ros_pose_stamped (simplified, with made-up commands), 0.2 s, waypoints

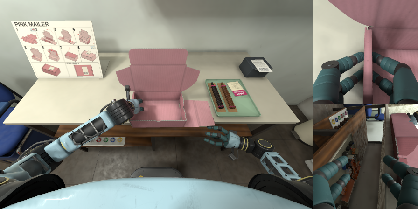R 327 -268 698, 39 90 -22, 8 20 98, 60, tips 19 -38 131, 19 38 131, -19 38 131, -19 -38 131. L 451 114 788, 65 -1 -76, 2 -100 2, 3, tips 19 11 129, 19 -8 128, -19 -9 128, -19 11 126. Base. Head 0 56. Camera 120 -1 1281, 56 0 -83, 0 -100 0
right_pose: {position: {x: 0.3267, y: -0.2676, z: 0.6984}, orientation: {x: 0.156, y: 0.765, z: 0.612, w: 0.128}}
right_gripper: {position: 0.0597}
right_thumb: {thumb_x: 0.0187, thumb_y: -0.0380, thumb_z: 0.1310}
right_index: {index_x: 0.0186, index_y: 0.0380, index_z: 0.1313}
right_middle: {middle_x: -0.0186, middle_y: 0.0378, middle_z: 0.1310}
right_ring: {ring_x: -0.0186, ring_y: -0.0377, ring_z: 0.1310}
left_pose: {position: {x: 0.4512, y: 0.1144, z: 0.7885}, orientation: {x: 0.939, y: 0.012, z: 0.344, w: 0.008}}
left_gripper: {position: 0.0027}
left_thumb: {thumb_x: 0.0188, thumb_y: 0.0111, thumb_z: 0.1286}
left_index: {index_x: 0.0186, index_y: -0.0079, index_z: 0.1284}
left_middle: {middle_x: -0.0186, middle_y: -0.0087, middle_z: 0.1279}
left_ring: {ring_x: -0.0186, ring_y: 0.0108, ring_z: 0.1262}
base: {forward: 0.0000, left: 0.0000, turn_left: 0.000}
head: {pan: -0.001, tilt: 0.980}

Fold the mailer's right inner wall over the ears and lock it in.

right_pose: {position: {x: 0.3273, y: -0.2614, z: 0.7526}, orientation: {x: 0.121, y: 0.798, z: 0.583, w: 0.092}}
right_gripper: {position: 0.0603}
right_thumb: {thumb_x: 0.0187, thumb_y: -0.0377, thumb_z: 0.1310}
right_index: {index_x: 0.0186, index_y: 0.0384, index_z: 0.1313}
right_middle: {middle_x: -0.0186, middle_y: 0.0385, middle_z: 0.1309}
right_ring: {ring_x: -0.0186, ring_y: -0.0384, ring_z: 0.1310}
left_pose: {position: {x: 0.4519, y: 0.1135, z: 0.7807}, orientation: {x: 0.937, y: 0.016, z: 0.348, w: 0.010}}
left_gripper: {position: 0.0000}
left_thumb: {thumb_x: 0.0186, thumb_y: -0.0095, thumb_z: 0.1179}
left_index: {index_x: 0.0186, index_y: 0.0208, index_z: 0.1088}
left_middle: {middle_x: -0.0186, middle_y: 0.0190, middle_z: 0.1093}
left_ring: {ring_x: -0.0186, ring_y: -0.0067, ring_z: 0.1164}
base: {forward: 0.0000, left: -0.0001, turn_left: 0.000}
